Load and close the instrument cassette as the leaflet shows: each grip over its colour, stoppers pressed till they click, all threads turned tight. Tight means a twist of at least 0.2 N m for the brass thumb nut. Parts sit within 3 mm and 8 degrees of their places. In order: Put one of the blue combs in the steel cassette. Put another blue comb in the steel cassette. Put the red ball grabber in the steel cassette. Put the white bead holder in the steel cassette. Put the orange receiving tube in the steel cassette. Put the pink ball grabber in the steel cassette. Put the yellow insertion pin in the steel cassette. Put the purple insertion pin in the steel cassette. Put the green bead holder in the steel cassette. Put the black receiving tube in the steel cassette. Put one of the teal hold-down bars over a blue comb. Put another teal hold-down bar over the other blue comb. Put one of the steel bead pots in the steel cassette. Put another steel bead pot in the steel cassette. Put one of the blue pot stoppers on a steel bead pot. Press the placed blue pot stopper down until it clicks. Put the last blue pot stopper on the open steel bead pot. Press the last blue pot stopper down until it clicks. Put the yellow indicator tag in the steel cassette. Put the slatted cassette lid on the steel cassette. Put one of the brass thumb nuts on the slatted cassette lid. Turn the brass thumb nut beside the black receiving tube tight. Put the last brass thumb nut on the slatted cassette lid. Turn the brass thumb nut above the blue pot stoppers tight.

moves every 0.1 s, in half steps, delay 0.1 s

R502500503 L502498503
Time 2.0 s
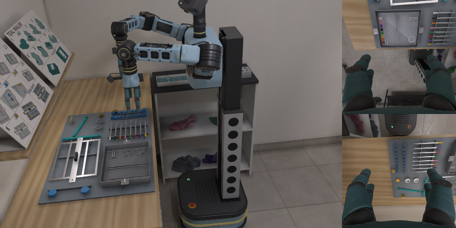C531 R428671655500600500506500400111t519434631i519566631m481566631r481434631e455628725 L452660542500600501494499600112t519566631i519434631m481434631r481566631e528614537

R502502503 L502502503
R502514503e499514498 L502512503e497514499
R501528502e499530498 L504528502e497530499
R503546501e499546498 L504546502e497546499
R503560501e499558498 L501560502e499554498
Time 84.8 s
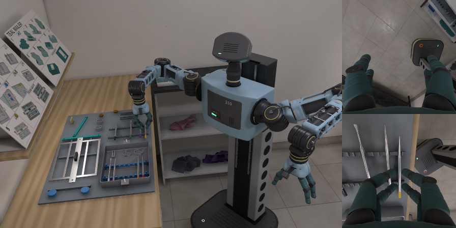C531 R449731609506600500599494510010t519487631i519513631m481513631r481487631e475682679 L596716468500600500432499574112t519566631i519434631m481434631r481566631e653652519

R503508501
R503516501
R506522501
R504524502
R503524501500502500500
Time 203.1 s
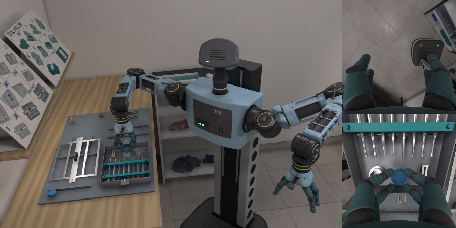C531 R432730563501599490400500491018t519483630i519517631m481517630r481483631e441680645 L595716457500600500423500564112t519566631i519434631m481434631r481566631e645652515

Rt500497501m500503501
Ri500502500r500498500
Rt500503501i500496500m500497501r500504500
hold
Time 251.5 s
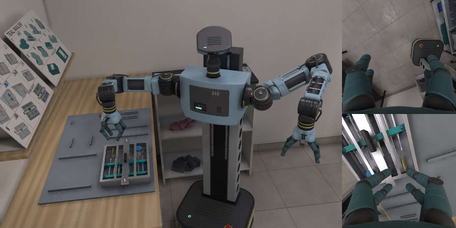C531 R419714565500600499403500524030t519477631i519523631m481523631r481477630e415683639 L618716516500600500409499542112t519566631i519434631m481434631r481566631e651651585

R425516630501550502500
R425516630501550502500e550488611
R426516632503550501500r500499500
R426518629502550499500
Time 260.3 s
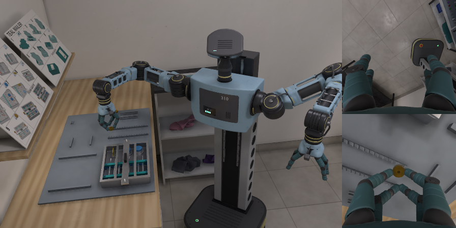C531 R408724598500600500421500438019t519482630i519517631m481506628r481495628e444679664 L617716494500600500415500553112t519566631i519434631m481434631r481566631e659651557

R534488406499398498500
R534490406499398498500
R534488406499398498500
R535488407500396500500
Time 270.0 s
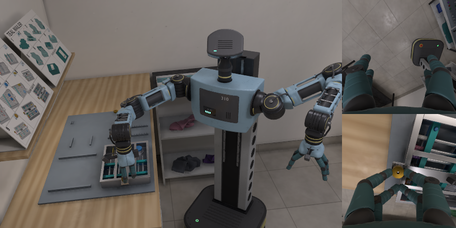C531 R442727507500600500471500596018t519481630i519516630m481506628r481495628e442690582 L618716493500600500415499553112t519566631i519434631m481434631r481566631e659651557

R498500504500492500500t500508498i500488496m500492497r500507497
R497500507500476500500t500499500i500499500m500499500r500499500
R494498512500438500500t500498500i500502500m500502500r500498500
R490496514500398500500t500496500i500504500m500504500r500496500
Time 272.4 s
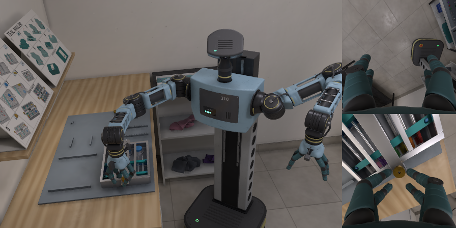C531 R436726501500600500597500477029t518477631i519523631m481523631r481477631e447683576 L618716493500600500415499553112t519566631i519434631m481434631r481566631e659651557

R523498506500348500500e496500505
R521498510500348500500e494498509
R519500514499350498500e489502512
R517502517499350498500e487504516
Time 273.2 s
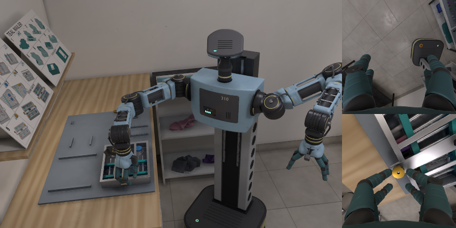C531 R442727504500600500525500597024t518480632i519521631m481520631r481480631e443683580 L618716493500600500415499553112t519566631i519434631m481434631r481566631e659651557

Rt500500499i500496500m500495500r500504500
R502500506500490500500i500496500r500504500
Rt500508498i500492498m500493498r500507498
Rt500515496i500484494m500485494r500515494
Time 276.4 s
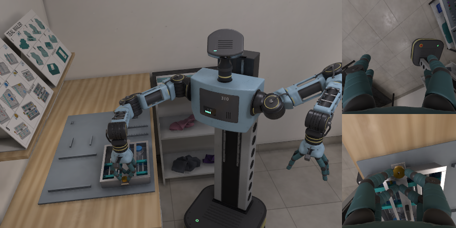C531 R439727509500600500405500531019t518482631i519518631m481506627r481494627e440689584 L618717493500600500415499553112t519566631i519434631m481434631r481566631e659651557

R518498490500654500500m500493497e511504485
R514498488500646500500i500481492r500506497e514504481
R509498489500616500500e511500485
R504500495500572500500t500513495i500483493m500495497r500505497e508502490
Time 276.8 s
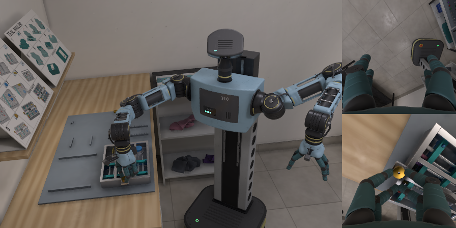C531 R441727507500600500456500590019t518482631i519518631m481505627r481493627e442689582 L618717493500600501415499553112t519566631i519434631m481434631r481566631e659651557

Rr500505498
R499498503500512500500t500512496
Rt500513495i500482493
Rt500514495i500481492m500493497r500507497
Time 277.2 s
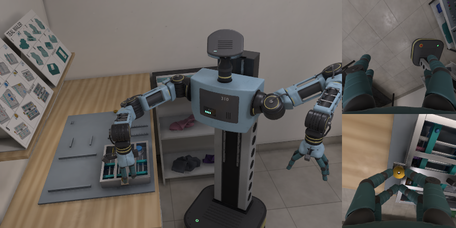C531 R442727506500600500470500595019t518482631i519518631m481506627r481493627e443689581 L618717493500600500415499553112t519566631i519434631m481434631r481566631e659651557

hold
R499498506500498500500t500511497i500486495m500495498r500505498
R499498506500490500500t500504499i500495498m500498499r500501499
R498498508500474500500t500499500i500501500m500501500r500499500
R495498513500432500500t500497500i500503500m500503500r500497500
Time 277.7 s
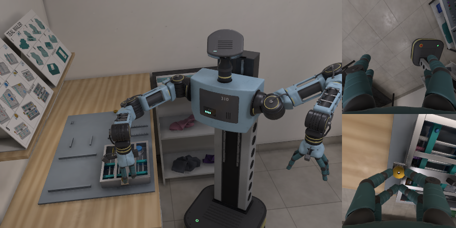C531 R442727506500600500468500595020t518481632i519518631m481506627r481493627e442689581 L618717493500600500415499553112t519566631i519434631m481434631r481566631e659651557

R490498517500390500500t500495499i500505500m500505500r500495500
R484498519500360500500t500495499i500506500m500511502r500490502
R480496516500344500500t500498500i500503501m500512503r500489503e490490517
R478496513500340500500i500501500m500511503r500490503e491484511
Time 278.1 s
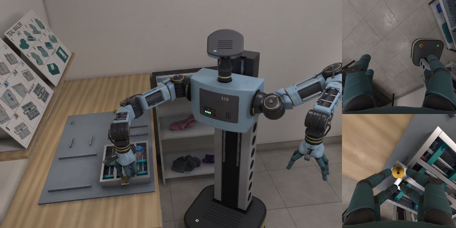C531 R440727509500600500422500562031t519476631i519523631m481513629r481486628e441689584 L618716493500600500415499553112t519566631i519434631m481434631r481566631e659651557

R476496507499338498500t500501500
R477498502499338498500m500504501r500496501
R476498497499338498500
R477500492500338500500m500502500
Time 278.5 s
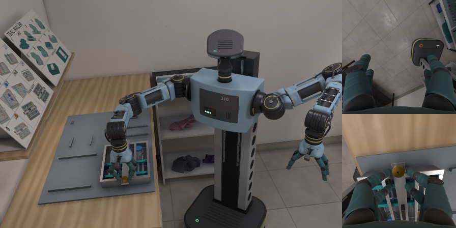C531 R437726509500600500401500489030t519477631i519523631m481521631r481479631e440687584 L617716493500600500415499553112t519566631i519434631m481434631r481566631e659651557

R482500488498336501500
R486500483498336501500e513484476
R489498481498336501500e514480478
R495498479500338500500r500499500
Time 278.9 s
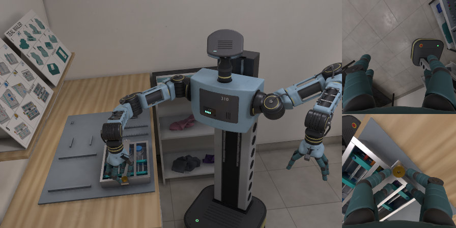C531 R434726507501600500446500416030t519477631i519523631m481523631r481478631e441686582 L618716493500600500415499553112t519566631i519434631m481434631r481566631e659651557

R500498478500338500500
R505498479500338500500
R511498480498336501500
R516500484498336501500
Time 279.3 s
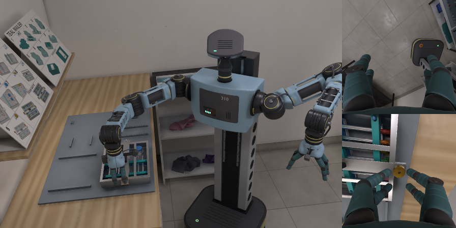C531 R433726503501600501542500409030t519477631i519523631m481523631r481477631e445683577 L618716493500600500415499553112t519566631i519434631m481434631r481566631e659651557

R518500487498336501500
R521500492500338500500e506494491
R525498497500338500500e504494495
R524498503500338500500e497496502
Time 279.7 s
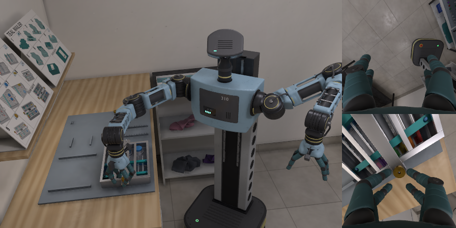C531 R436726501500600500597500476030t519477631i519523631m481523631r481477631e446683576 L618716493500600500415499553112t519566631i519434631m481434631r481566631e659651557

R523500508500338500500e493500507
R522500514500336500500e488502511
R520500518500338500500e486502515
R515502521500346500500e484502516
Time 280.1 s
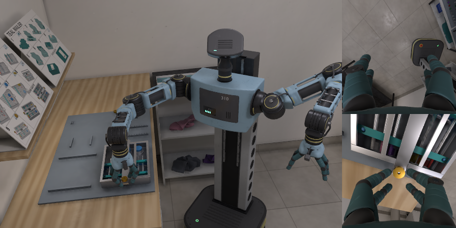C531 R440726501500600500586500551030t519477631i519523631m481523631r481477631e446683577 L618717493500600500415499553112t519566631i519434631m481434631r481566631e659651557

R509502520499364498500t500505500i500496500m500496500r500504500e484502519
R506502515499400498500e489500512
R502500510500440500500t500505500i500496500m500496500r500504500
R502500506500472500500t500499500i500496500m500496500r500504500
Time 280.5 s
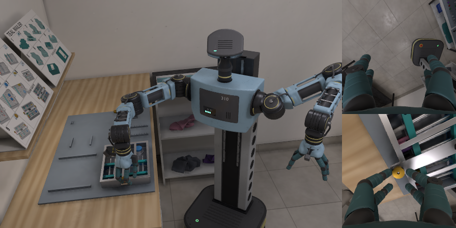C531 R442727504500600500521500598023t519480631i519520631m481520631r481480631e443683580 L618716493500600500415499553112t519566631i519434631m481434631r481566631e659651557

Rt500499500i500496500m500496500r500504500
Rt500502500i500499500m500499500r500501500
Rt500509498i500491497m500492497r500508497
Rt500514495i500482493m500483493r500516493
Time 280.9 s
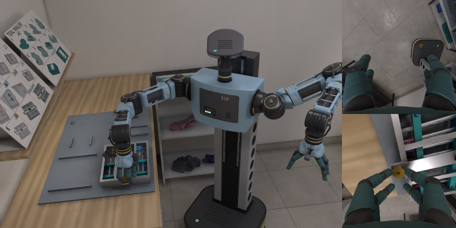C531 R442727505500600500514500599022t519480631i519518631m481517631r481483631e443683581 L618716493500600500415499553112t519566631i519434631m481434631r481566631e659651557

Rt500517493i500477489m500479490r500521490
R498498501500516500500
R499498498500544500500t500516494i500475489m500489495r500511495
R495498493500580500500i500476489
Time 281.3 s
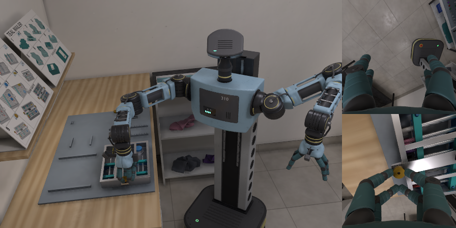C531 R442727504500600500515500599018t519483631i519517630m481506626r481494626e443683580 L618717493500600500415499553112t519566631i519434631m481434631r481566631e659651557

R492498489500614500500
R488498486500638500500
R482498488500652500500e515496480
R479498490500658500500e514496481
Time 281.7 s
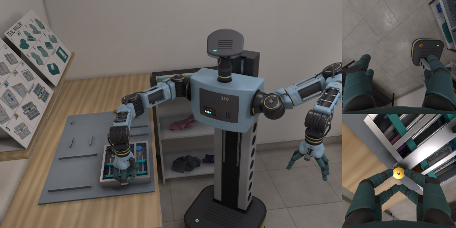C531 R441727502500600500571500571018t518483631i519517630m481505627r481494627e445684577 L618717493500600500415499553112t519566631i519434631m481434631r481566631e659651557

R477498494500658500500e513496486
R476498500500658500500e507498493
R475498505500658500500e503498498
R476498512501660502500i500477490
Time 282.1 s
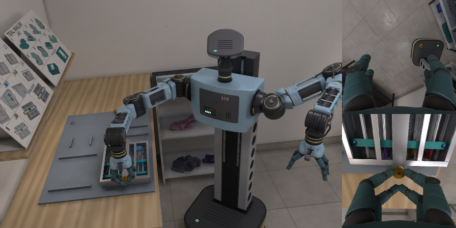C531 R437727501501600500600500492018t518483631i519517630m481505627r481494627e446683576 L618717493500600500415499553112t519566631i519434631m481434631r481566631e659651557

R479498515501660502500
R482498520500660500500
R487498524500658500500
R491498526500658500500t500514494i500478490m500491495r500510495e483506521
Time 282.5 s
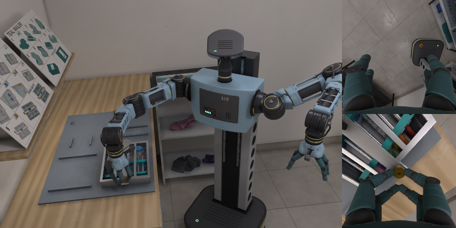C531 R434727502500600500558500418018t518483631i519518631m481505627r481494627e445684578 L618716493500600500415499553112t519566631i519434631m481434631r481566631e659651557

R495498528500658500500e482506520
R501498526500660500500e483504521
R505498525500660500500
R510498525500660500500
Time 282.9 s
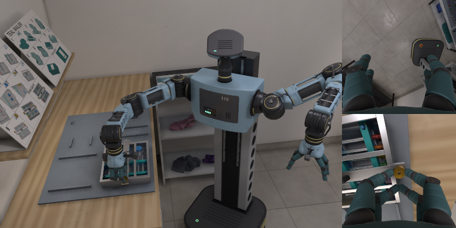C531 R433727506500600500475500403018t518483630i519518631m481506627r481494627e442685582 L618716493500600500415499553112t519566631i519434631m481434631r481566631e659651557

R515498521499658498500t500515494i500476489
R517498517499658498500
R519498514499658498500e494508509
R521498510502660499500
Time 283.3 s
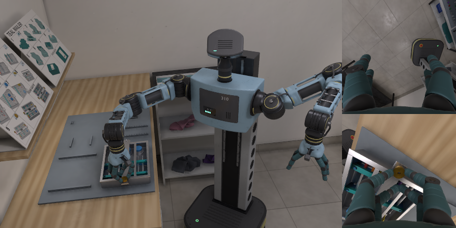C531 R436727509500600500410500457018t518483631i519517631m481506627r481494627e440688584 L618716493500600500415499553112t519566631i519434631m481434631r481566631e659651557

R522498504502660499500
R522498500500660500500
R520498494500660500500
R518498490500654500500e511504485
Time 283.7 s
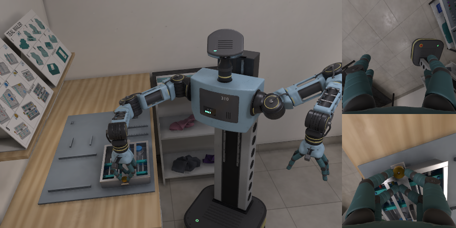C531 R439727509500600500405500531018t518483631i519517631m481506627r481494627e441689584 L618717493500600501415499553112t519566631i519434631m481434631r481566631e659651557

R514498488500646500500e514502481
R510498490500616500500e511502485
R505498494500572500500m500490495r500511495e509502489
Re505502494
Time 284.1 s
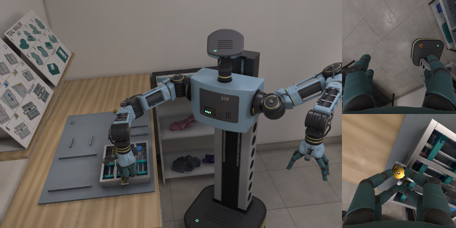C531 R441727507500600500461500592018t518483631i519517631m481506627r481494627e443690581 L618717493500600500415499553112t519566631i519434631m481434631r481566631e659651557

hold
R501498504498504501500
hold
hold
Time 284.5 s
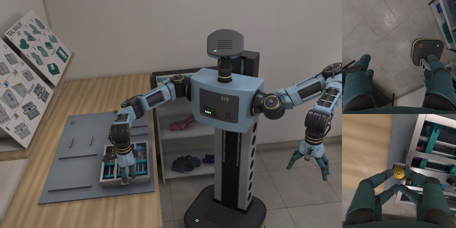C531 R442727506500600500470500595018t518483631i519517631m481506627r481494627e443690581 L618717493500600500415499553112t519566631i519434631m481434631r481566631e659651557

hold
R499498506500490500500t500512496i499482493m500492496r500508496
R498498508500474500500t500504499i500494498m500497499r500503499
R495496513500436500500t500499500i500501500m500501500r500499500
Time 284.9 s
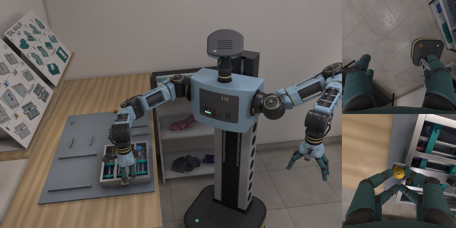C531 R441727507500600500466500594019t518482631i519517631m481506627r481494627e442690581 L618717493500600500415499553112t519566631i519434631m481434631r481566631e659651557

R490496517500398500500t500497500i500503500m500503500r500497500
R485496517500370500500t500496500i500505500m500505500r500495500e489488515
R483496517500356500500t500496500i500506500m500511502r500489502
R480496514500352500500t500496500i500503500m500512503r500488503
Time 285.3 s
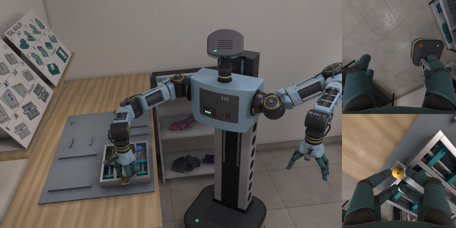C531 R440727509500600500418500557028t518477631i519522631m481511628r481489628e441689584 L618716493500600500415499553112t519566631i519434631m481434631r481566631e659651557

R477496509499350498500t500499500m500510503r500490503
R478498503500348500500t500501500m500507502r500493502
R477500499500348500500
R479500495500348500500e504484492
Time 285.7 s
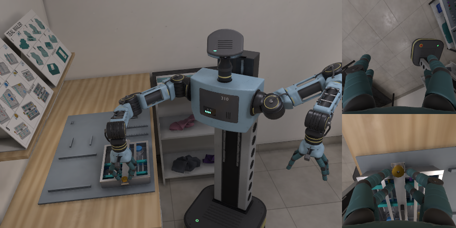C531 R437726510500600500401500489031t518476631i519523631m481521631r481479631e440688585 L617716493500600500415499553112t519566631i519434631m481434631r481566631e659651557

R482498491500348500500r500498500
R484498487500348500500m500501500
R487498485500350500500
R490498482500350500500
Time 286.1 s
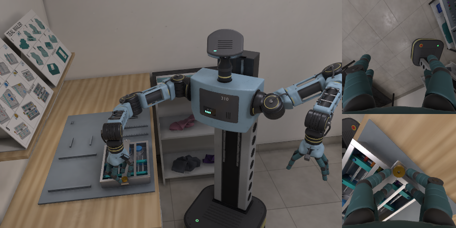C531 R433726507500600500450500413030t518477631i519523631m481523631r481477631e442685582 L618716493500600500415499553112t519566631i519434631m481434631r481566631e659651557

R496498481500350500500
R501498480500348500500
R505500479497348499500e516488477
R509500482497348499500e515490483
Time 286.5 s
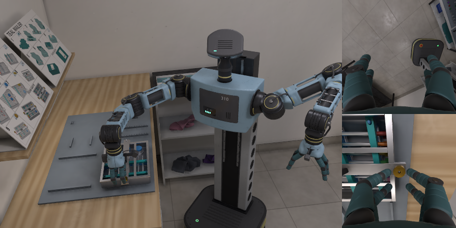C531 R433726504500600501530501405030t518477631i519523631m481523631r481477631e444684578 L618716493500600500415499553112t519566631i519434631m481434631r481566631e659651557

R513498484497348499500e515490483
R516498489498348501500e513490486
R520498491500350500500
R522500497500350500500
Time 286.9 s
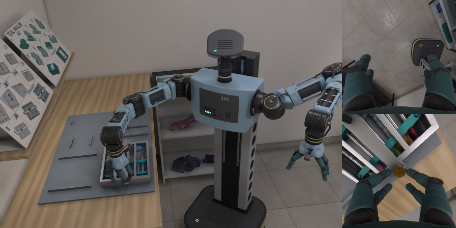C531 R435726501500600500591500458030t518477631i519523631m481523631r481477631e446683576 L618716493500600500415499553112t519566631i519434631m481434631r481566631e659651557

R523498501500350500500
R522498507498348501500
R521498510498348501500
R519500514500348500500
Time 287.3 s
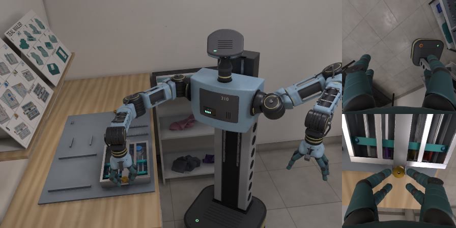C531 R439726501500600500596500529030t518477631i519523631m481523631r481477631e446683576 L618717493500600500415499553112t519566631i519434631m481434631r481566631e659651557

R517502517500350500500e486500515
R514504520500358500500e485500517
R509502520500374500500t500505500i500495500m500495500r500504500e485498517
R506502515500408500500e490500510
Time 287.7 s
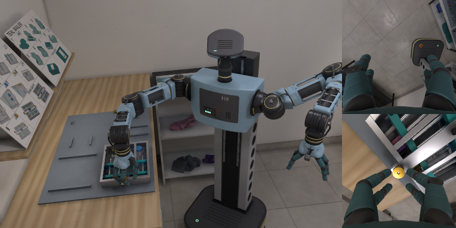C531 R441727504499600500537500593028t518478631i519522631m481522631r481477631e444683579 L618717493500600500415499553112t519566631i519434631m481434631r481566631e659651557

R502500510500444500500t500505500r500504500e495498506
Rt500501500i500495500m500495500r500504500
Ri500500501r500504500
Rt500504499i500496499m500497499r500503499
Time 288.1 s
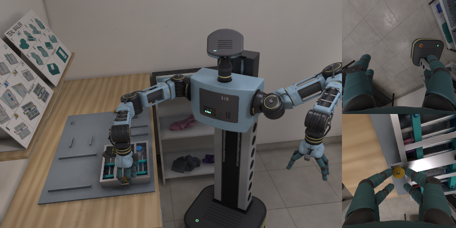C531 R442727505499600500514500599022t518480632i519519631m481517631r481482631e443683580 L617716493500600500415499553112t519566631i519434631m481434631r481566631e659651557

Rt500511496i500487495m500489496r500511496
Rt500517493i500478490m500481491r500519491
Rt500517493i500476489m500481491r500519491
R498498501499514498500t500517493i500475489
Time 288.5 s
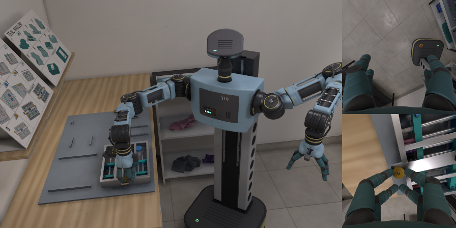C531 R442727504500600500514500599019t519482631i519518631m481505626r481494626e443683580 L617717493500600500415499553112t519566631i519434631m481434631r481566631e659651557

R498498497499542498500r500511495
R495498493500580500500t500512496i500483493m500496498r500504499
R492498489500616500500t500508498i500489496m500502501r500498501
R488498486500638500500
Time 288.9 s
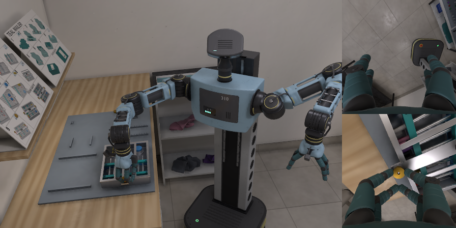C531 R441727503500600500538500592019t518482631i519517631m481506627r481493627e443683580 L618716493500600500415499553112t519566631i519434631m481434631r481566631e659651557

R484498487500652500500t500509497i500487496m500499500r500501500
R480498489500656500500t500511497i500485495m500496499r500504499e514496481
R477500494500658500500t500513496i500482493m500494497r500506498e511496485
R476500500500658500500t500514495i500479491m500492496r500508496e506496491
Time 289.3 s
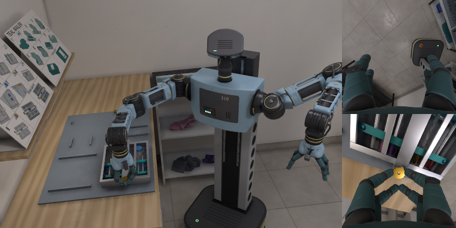C531 R438727501500600500597500525019t518483631i519518631m481506627r481493627e446683576 L618717493500600500415499553112t519566631i519434631m481434631r481566631e659651557

R476500504500660500500i500478491m500491496r500509496e502498496
R478498510500660500500i500478490
R479498515500660500500t501513495i500479491m500493496r500507496
R482498520500658500500i500480492m500494497r500506497
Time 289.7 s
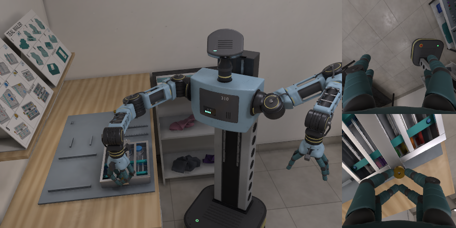C531 R435727501500600500587500451018t518483631i519518631m481505627r481494627e446683576 L618716493500600500415499553112t519566631i519434631m481434631r481566631e659651557

R486498522500658500500t501512495i500481492m500495497r500505497
R490498524500658500500t500511496r500505498e484504519
R494500526502658499500
R499498527502660499500t500512495i500480491m500494497r500506497
